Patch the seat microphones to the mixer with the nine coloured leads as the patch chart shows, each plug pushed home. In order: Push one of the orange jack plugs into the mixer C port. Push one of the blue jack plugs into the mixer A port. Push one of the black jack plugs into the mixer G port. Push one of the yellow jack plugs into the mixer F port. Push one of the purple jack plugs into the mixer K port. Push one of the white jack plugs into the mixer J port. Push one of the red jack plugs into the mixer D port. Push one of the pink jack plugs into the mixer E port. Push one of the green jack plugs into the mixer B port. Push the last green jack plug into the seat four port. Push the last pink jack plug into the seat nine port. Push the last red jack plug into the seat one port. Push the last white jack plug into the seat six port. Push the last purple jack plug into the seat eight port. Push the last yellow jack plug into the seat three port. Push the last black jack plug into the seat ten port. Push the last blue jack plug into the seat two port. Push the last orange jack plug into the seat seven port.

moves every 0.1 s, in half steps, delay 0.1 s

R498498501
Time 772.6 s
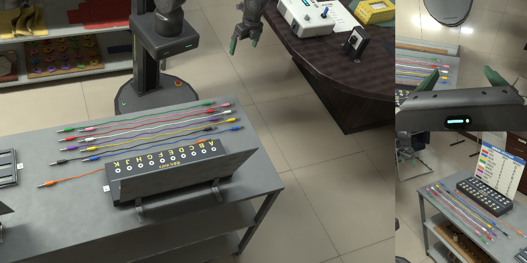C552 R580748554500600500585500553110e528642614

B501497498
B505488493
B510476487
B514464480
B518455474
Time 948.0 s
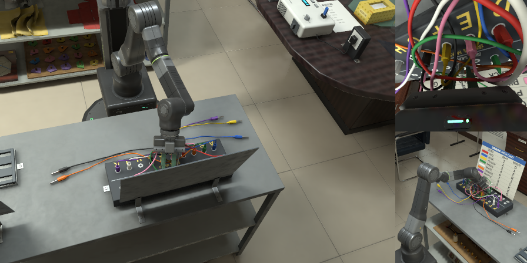C552 R508788425503579439600500504023e478709541

R491446546519516499500
R489446551527522498500
R484448555529524498500
R483450558529524498500
R486454561531524497500
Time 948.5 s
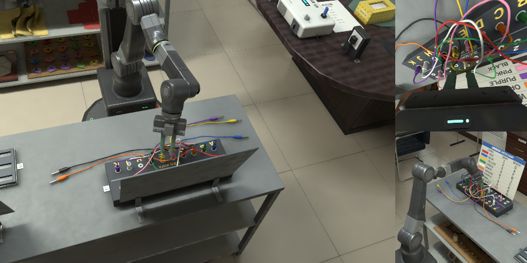C552 R505774438495589455599499487023e476705548

R501464566530524495500
R517476568530524493500
R531486565529526491500
R539494564528526490500
R545500562528524490500
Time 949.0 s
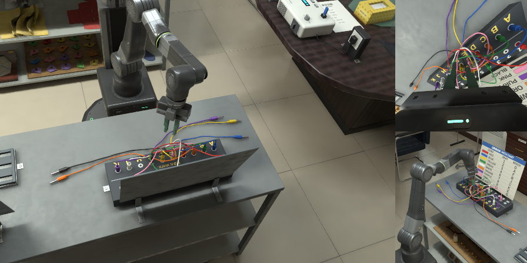C552 R509767455494598482594500465023e476704550

R546502560527524488500
R549504557527524486500
R551504556527524486500
R551506556526524484500
R552508555525524482500
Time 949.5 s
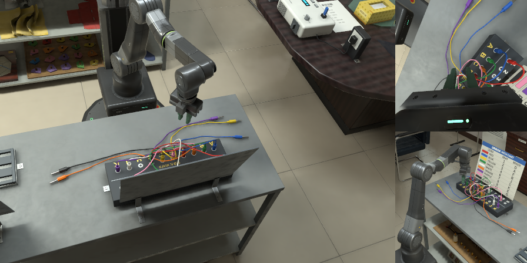C552 R522768471504600507584500445023e479705550

R552508553525526480500
R551510551523526481500
R551510551522524479500
R551512551520524478500
R549512552520524478500
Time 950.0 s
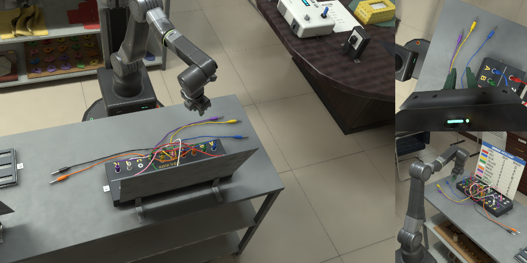C552 R537771484525594524569500427023e479704552

R549514552519524476500
R550518550519524476500
R548520548516524475500
R545526545514524474500
R539532543514526474500
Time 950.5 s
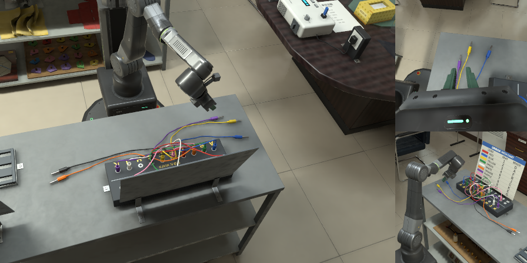C552 R550776498551581530551500414023e476702557

R532546535514526474500
R524556525511524472500
R511560513509520478500
R501556504505514483500
R498546501503508490500
